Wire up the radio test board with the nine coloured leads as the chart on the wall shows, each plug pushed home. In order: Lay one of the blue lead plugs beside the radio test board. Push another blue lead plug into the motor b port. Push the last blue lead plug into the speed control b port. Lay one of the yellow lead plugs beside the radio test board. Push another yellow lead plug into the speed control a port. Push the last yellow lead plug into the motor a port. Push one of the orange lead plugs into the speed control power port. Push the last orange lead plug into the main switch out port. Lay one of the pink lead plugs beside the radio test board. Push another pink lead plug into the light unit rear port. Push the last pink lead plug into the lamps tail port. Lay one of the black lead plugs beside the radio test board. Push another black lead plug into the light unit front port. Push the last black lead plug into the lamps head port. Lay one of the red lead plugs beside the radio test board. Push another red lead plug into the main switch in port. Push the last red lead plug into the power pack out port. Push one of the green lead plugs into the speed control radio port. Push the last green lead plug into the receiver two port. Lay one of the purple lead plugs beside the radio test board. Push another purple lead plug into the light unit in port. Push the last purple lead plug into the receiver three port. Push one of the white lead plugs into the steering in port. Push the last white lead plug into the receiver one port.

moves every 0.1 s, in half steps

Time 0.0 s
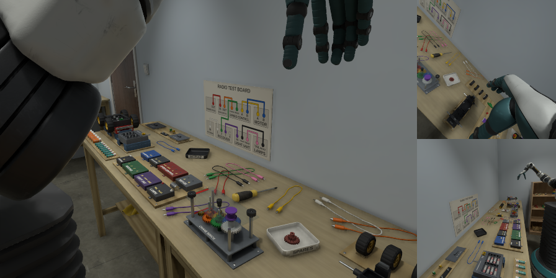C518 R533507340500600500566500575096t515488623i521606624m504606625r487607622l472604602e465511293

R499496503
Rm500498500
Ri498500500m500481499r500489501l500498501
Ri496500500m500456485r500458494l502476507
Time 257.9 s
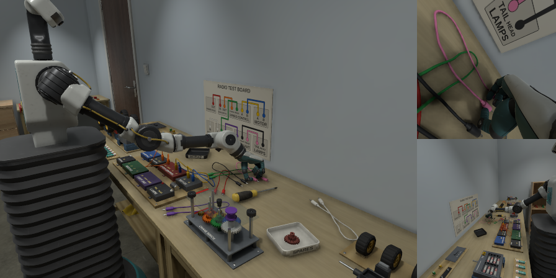C518 R545637513520593469584500554008t518531607i518564608m506544574r490540567l479539560e439581496

hold
R496498500t500505500i501495500
R497502499
Ri500495500
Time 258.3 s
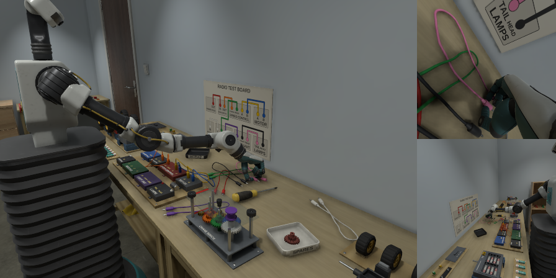C518 R545637513520593469584500554002t518535607i519560608m506544574r490540567l479539560e439581496

R496502500i500495500
Rt500501498i500496498r500500499l500500499
Rt502512492i503487492m500500497r500500497l500500498
Rt503521486i505479486l501500497
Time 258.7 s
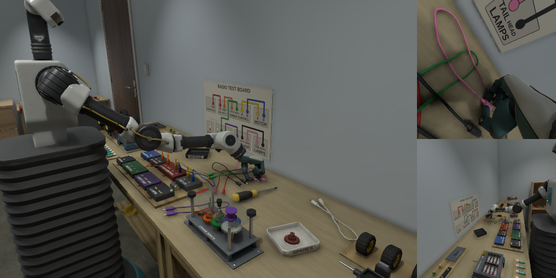C518 R545637513520593469584500554000t518536605i521558607m506544572r490540565l479539558e439580496

Rt503523485i504478485m500500497r500500497
Rm500500497r500500497l501501497
Ri505478484m500500497r500500497
R496498497t504522486m500500497r500500497l500500498
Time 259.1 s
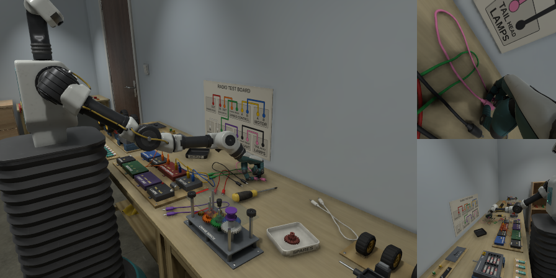C518 R545637513520593469584500554000t517537605i519557607m506544569r490540562l479540555e439581496

R496496497m500500497r500500497l500500498
R496490497
R497482499t504522485i505477483m500500497r500501497l500501498
R497470499t503519488i504480486m500500497l500501498
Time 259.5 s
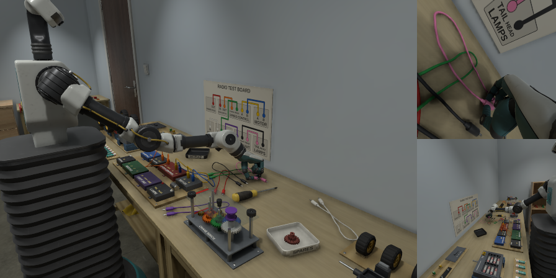C518 R545636513520593469584500554000t517537605i519557608m506544565r491540558l479540553e439581496

R496460502t503515492i504483490m500500497r500501497l500501498
R496464502t502511495i502487493m500500497l500501498
R496478502t502510495i502488493m500501498r499501499
Rr499502500l500501499
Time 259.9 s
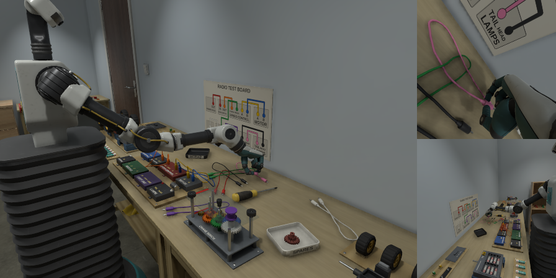C518 R545631513520593469584500554000t517537606i520557608m506544562r490541556l478541550e438582495

hold
hold
hold
R498462501500498500500
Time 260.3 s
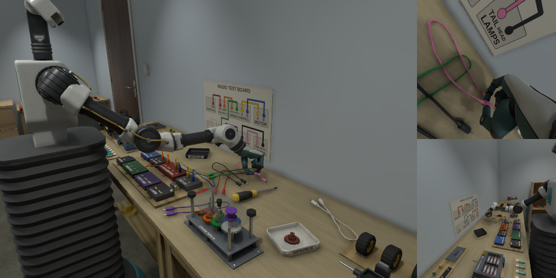C518 R545631513520593469584500554000t517537605i521557608m506545562r490542556l478542550e438582495

R497426499500494500500
R497388499501492502500t503512494i500487492m500500501l500500501
R496374500500490504500t503511495i500488493
R498358501499486503500t503512494i501486492
